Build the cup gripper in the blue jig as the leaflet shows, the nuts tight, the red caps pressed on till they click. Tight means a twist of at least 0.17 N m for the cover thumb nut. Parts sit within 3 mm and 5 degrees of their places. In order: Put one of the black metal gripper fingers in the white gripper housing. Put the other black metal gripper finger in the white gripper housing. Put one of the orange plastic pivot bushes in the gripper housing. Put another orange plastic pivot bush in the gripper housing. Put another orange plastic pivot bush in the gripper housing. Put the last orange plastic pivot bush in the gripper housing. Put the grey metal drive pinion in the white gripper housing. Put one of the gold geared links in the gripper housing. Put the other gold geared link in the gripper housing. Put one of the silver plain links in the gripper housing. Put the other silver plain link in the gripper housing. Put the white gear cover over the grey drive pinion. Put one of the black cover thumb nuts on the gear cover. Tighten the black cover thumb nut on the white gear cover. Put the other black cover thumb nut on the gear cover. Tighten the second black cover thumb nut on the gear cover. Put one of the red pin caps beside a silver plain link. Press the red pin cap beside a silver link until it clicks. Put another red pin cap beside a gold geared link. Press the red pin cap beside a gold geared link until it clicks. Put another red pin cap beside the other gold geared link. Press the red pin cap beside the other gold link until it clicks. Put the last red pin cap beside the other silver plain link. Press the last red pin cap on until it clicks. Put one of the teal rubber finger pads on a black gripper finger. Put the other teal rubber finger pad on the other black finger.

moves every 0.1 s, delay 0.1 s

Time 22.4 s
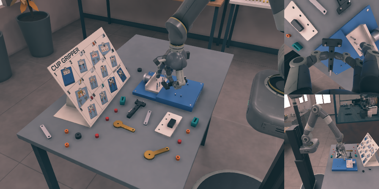C538 R538660478500600500468500595011t500481657i530595676m500515660r470595677e583511440

R525499533500532499500
R525502534500531500500
R524506532501527500500
R521509529501523500500
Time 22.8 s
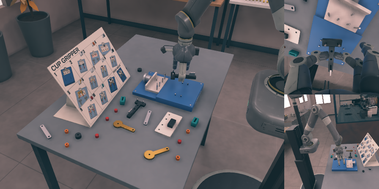C538 R550661495500600500521500598011t500481657i530595676m500515660r470595677e583513445

R516514522501518500500
R513518517500513500500
R509522510500508500500
R505523506
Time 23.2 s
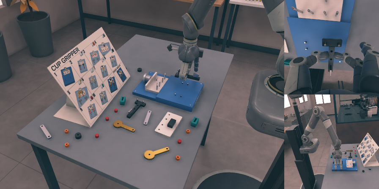C538 R556669503500600499542501591011t500481657i530595676m500515660r470595677e579518453

R502518502
R500511501501500500500
R500505500
hold
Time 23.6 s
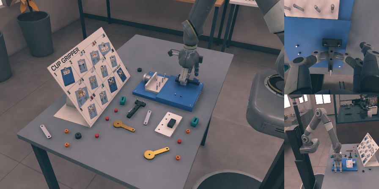C538 R557675503500600500542500591011t500481657i530595676m500515660r470595677e576521456

hold
hold
R499500499
R499501499
hold
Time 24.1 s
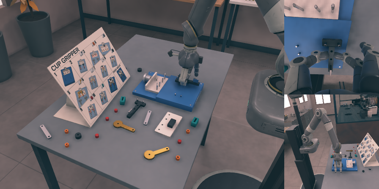C538 R556675503500600500542500591011t500481657i530595676m500515660r470595677e576521456

R500502500
R500503500
R500504500
R500504500
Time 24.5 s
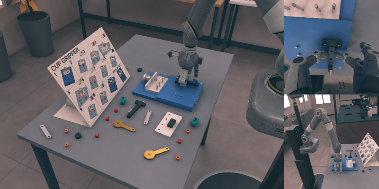C538 R556676503500600500542500591011t500481657i530595676m500515660r470595677e576522457

R501504500
hold
hold
hold
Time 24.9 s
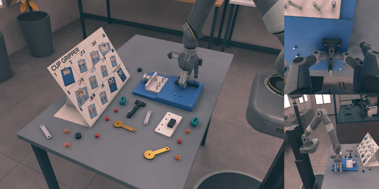C538 R557677503500600500542500591011t500481657i530595676m500515660r470595677e575522458

R500501500t500502499m500496498
Rt500500499m500499500
R500501500t500498500m500501500
Rt500497500m500503500
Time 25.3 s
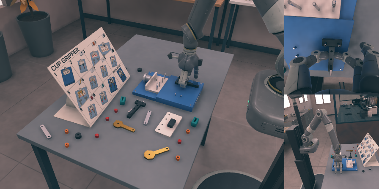C538 R557678503500600500542500591012t500480658i530595676m500516660r470595677e575523458

Rt500496500m500504499
R500498500t500496500m500504500
R500494500t500498500i500512494m500504500r500512493
R499490499i500519489r500517491
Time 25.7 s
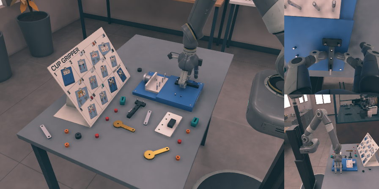C538 R557678503500600500542500591019t500477658i530595676m500520660r470595677e575522458

R498487496i500519488r500523486
R495485492500498500500i500516489r500516489
R490485485499493501500i500512491r500510492
R486485479497487503500r500505496
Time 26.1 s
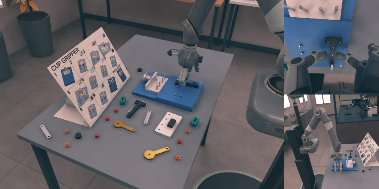C538 R555672502500600501541500591023t500476657i530617664m500522660r470618663e577519454

R483483474495479504500i500503497
R481480471494473505500i500503497r500505496
R479479470492468505500r500503497
R479479470490465505500i500504496r500502498
